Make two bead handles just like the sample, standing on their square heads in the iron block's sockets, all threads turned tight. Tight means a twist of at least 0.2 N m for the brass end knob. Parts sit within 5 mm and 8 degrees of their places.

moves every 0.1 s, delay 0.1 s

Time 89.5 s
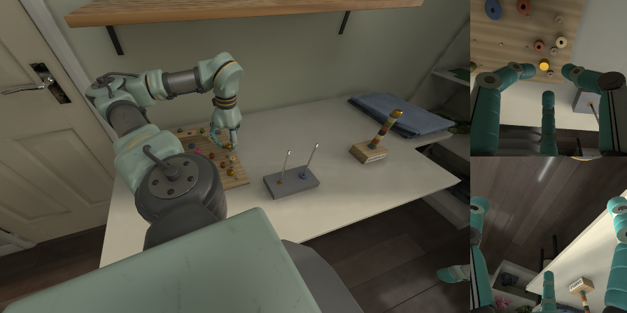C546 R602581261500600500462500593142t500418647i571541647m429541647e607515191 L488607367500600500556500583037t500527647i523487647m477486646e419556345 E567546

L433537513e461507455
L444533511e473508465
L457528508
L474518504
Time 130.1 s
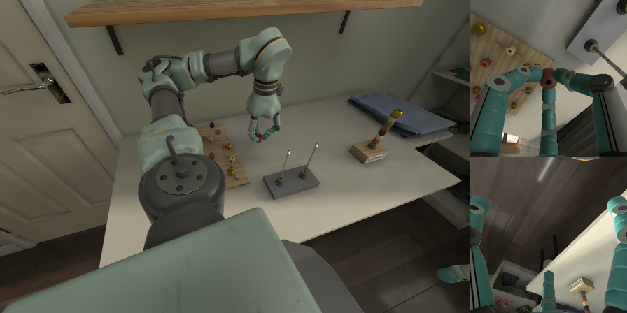C546 R602581261500600500462500593142t500418647i571541647m429541647e607515191 L523587359500600500599500489017t500516646i515491646m486492646e457550367 E567546

L567472483500481500500e583491513
L571481483500482500500t500494497i491506495m508505496e580487508
L573487483501483500500e578482502
L571490483501484500500e574482497
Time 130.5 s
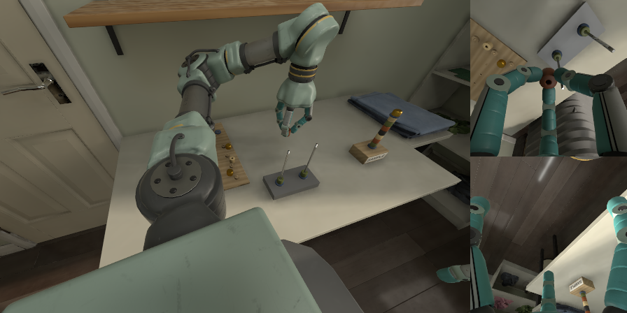C546 R601581261500600500462500593142t500418647i571541647m429541647e607515191 L544581354500600499600500508017t500517646i515492646m485492646e481548371 E567546

L560492485501488500500i491505496
L546493488500492500500
L529495492
hold
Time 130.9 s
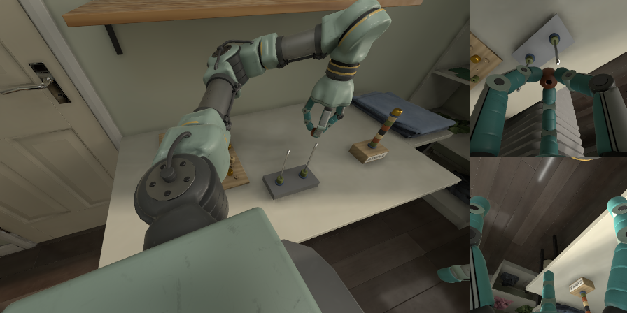C546 R601581261499600500462500593142t500418647i571541647m429541647e606515191 L559578351499600500598501518018t500517646i515491646m485492646e494544370 E567546

hold
hold
hold
L500506498
L499514498
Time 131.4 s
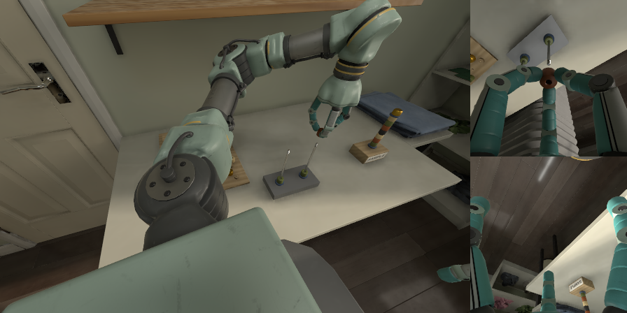C546 R601581261500600500462500593142t500418647i571541647m429541647e606515191 L561578350500600500598500519018t500517646i515491646m485492646e498543369 E567546

L499519498
L499520498
L499517498
L499514498
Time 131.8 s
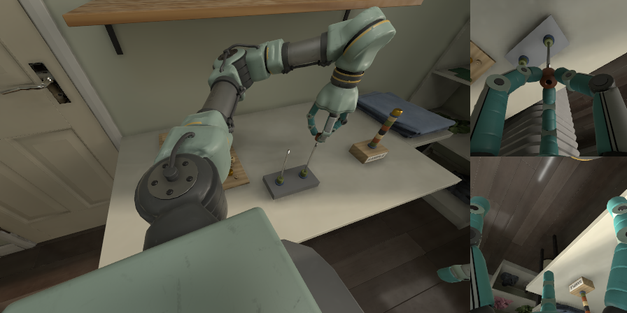C546 R601581261500600500462500593142t500418647i571541647m429541647e606515191 L561583350499600500598501519018t500517646i515491646m485492646e498546370 E567546

L499509499
hold
L499501499
hold
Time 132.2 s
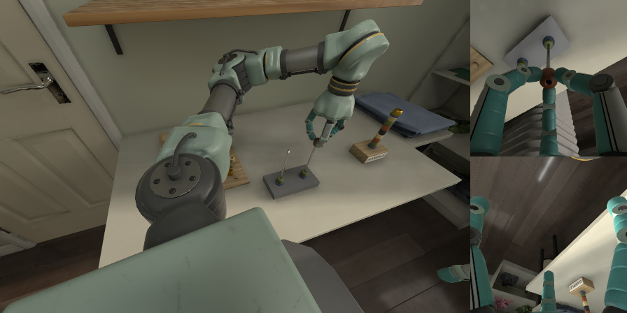C546 R601581261500600500462500593142t500418647i571541647m429541647e606515191 L561587350500600500598500519018t500517646i515491646m485492646e497548370 E567546

hold
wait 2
L499512499t500493497i491506495m509503496
L500527499
L499546499
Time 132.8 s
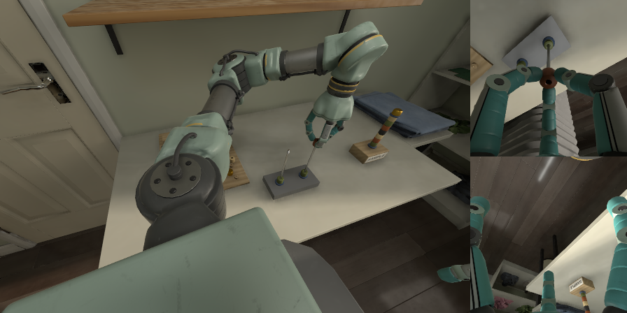C546 R601581261500600500462500593142t500418647i571541647m429541647e606515191 L561588350500600500598500519017t500517646i515492646m486492646e497549370 E567546

L500557499
L499557498
L499548498t500495498i493504497m506503498
L499531498t500498499i498501499m502501499
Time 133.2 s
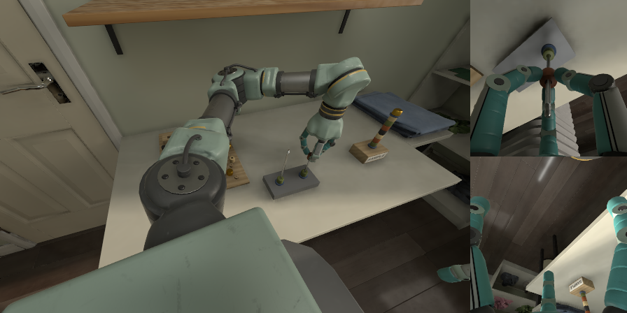C546 R601581261500600500462500593142t500418647i571541647m429541647e606515191 L561605350499600500598501519018t500517646i515492646m486492646e496557370 E567546

L499516498t500501500i501500500m499500500
Lt500502500i502499500m498499500
Lt500503500i503499500m497498500
Lt500503500i503499500
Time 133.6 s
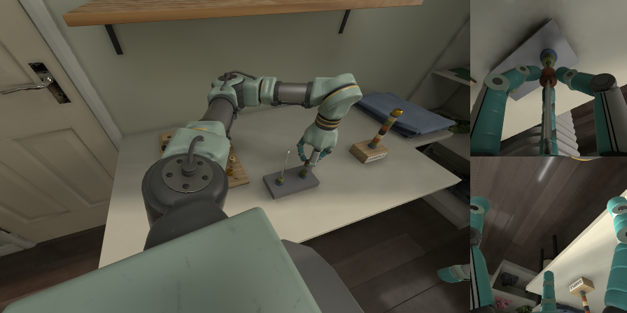C546 R601581261500600500462500593142t500418647i571541647m429541647e606515191 L561611350500600500598500519022t500518646i517491647m484491646e495561370 E567546

Li502499500
Lt500502500i501499500m498499500
L500496499
L500487499t500501500i500499500
L500474499t500501500
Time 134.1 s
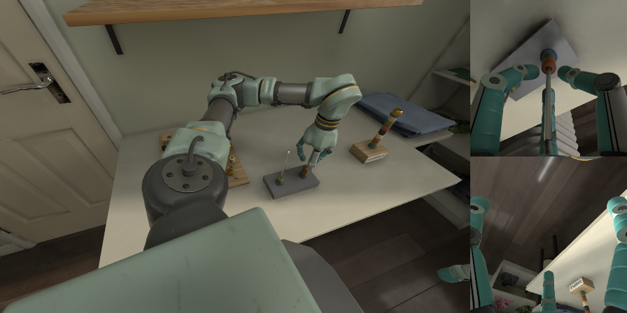C546 R601581261500600500462500593142t500418647i571541647m429541647e606515191 L561611350500600500598500519028t500522646i520489647m481489646e495561370 E567546

L499456499
L499440499
L498432499
L496432500
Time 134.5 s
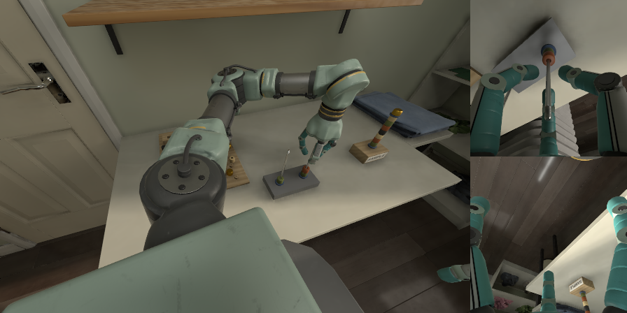C546 R601581261500600500462500593142t500418647i571541647m429541647e606515191 L561601350500600500598500519029t500523646i519489647m481489646e495556370 E567546

L488444502
L478460505
L461478511
L446492516
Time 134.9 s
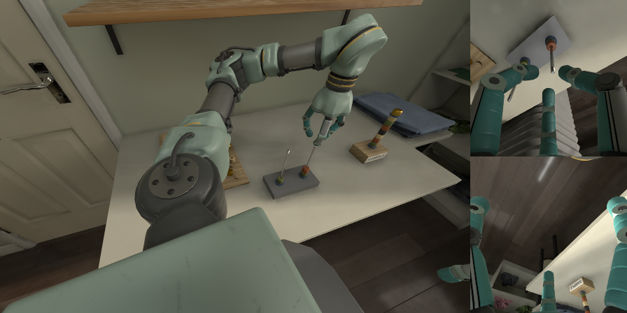C546 R601581261499600500462500593142t500418647i571541647m429541647e606515191 L559583351500600500598500519029t500523646i519489647m481489646e495546370 E567546

L435501520
L430507521
L430515521
L432524520
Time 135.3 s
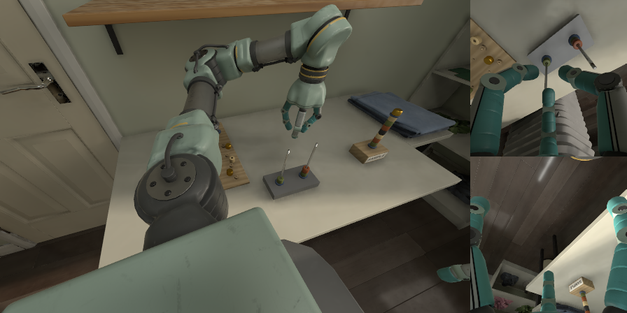C546 R601581261500600500462500593142t500418647i571541647m429541647e606515191 L542582357500600500598500519029t500523646i519489647m481489646e477547371 E567546

L435532519
L437537519
L437538519
L437539519
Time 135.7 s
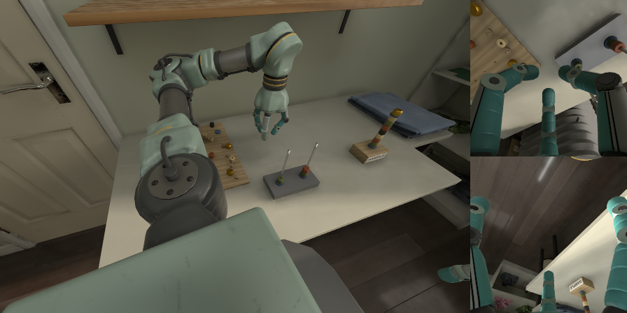C546 R602581261499600500462500593142t500418647i571541647m429541647e607515191 L522591363500600500598500519029t500523646i519489647m481489646e455551367 E567546

L436538519
L436537518
L436536519
L436536519
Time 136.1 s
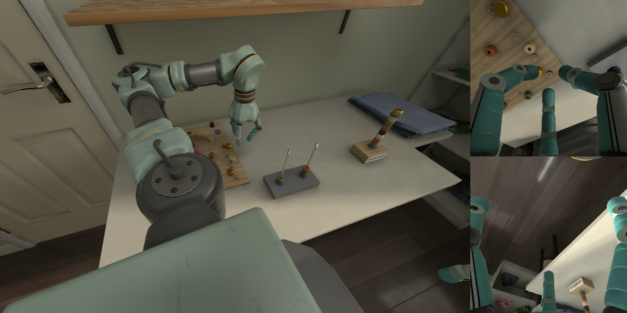C546 R602581261499600500462500593142t500418647i571541647m429541647e607515191 L504603369500600499598500519029t500523646i519489647m481489646e435552358 E567546

L437536519
L439536518
L450533515
L462527511
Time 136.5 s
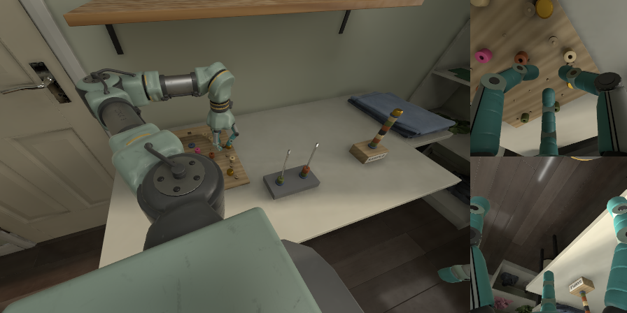C546 R602581261499600500462500593142t500418647i571541647m429541647e607515191 L485614376500600499598500519029t500523646i519489647m481489646e421552347 E567546

L477518506
hold
hold
hold
